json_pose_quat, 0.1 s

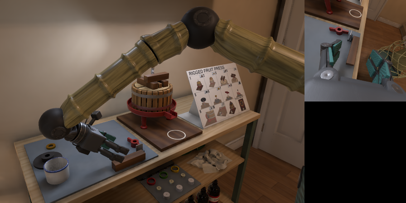R 714 106 837, -19 -74 -64, -97 25 0, 81. Camera 227 542 1274, 56 -74 -37, -79 -62 3
{"arm": {"position": [0.714, 0.106, 0.837], "rotation": [0.336, 0.553, -0.717, 0.260], "gripper": 0.081}}

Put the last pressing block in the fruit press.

{"arm": {"position": [0.714, 0.101, 0.822], "rotation": [0.337, 0.550, -0.719, 0.258], "gripper": 0.046}}
